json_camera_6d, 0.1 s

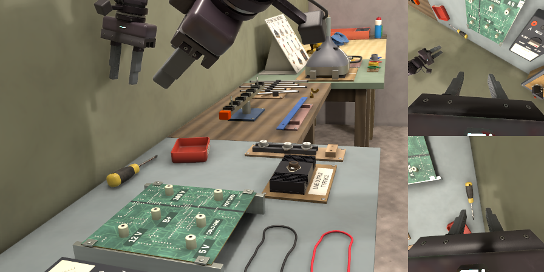R -177 -132 982, -17 94 30, -89 -28 37, 41. L -35 -90 528, -51 40 77, -30 75 -59, 52. Base. Camera 397, -8 -95 -30
{"right": {"position": [-0.177, -0.132, 0.982], "rotation": [-0.431, 0.202, -0.879, -0.886, -0.277, 0.371], "gripper": 0.041}, "left": {"position": [-0.035, -0.090, 0.528], "rotation": [0.807, 0.531, 0.257, -0.305, 0.748, -0.589], "gripper": 0.052}, "base": [0.000, 0.000, 0.000]}

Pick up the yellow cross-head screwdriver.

{"right": {"position": [-0.177, -0.131, 0.983], "rotation": [-0.431, 0.200, -0.880, -0.886, -0.277, 0.371], "gripper": 0.041}, "left": {"position": [-0.067, -0.125, 0.563], "rotation": [0.862, 0.476, 0.175, -0.336, 0.795, -0.504], "gripper": 0.052}, "base": [0.000, 0.000, 0.000]}
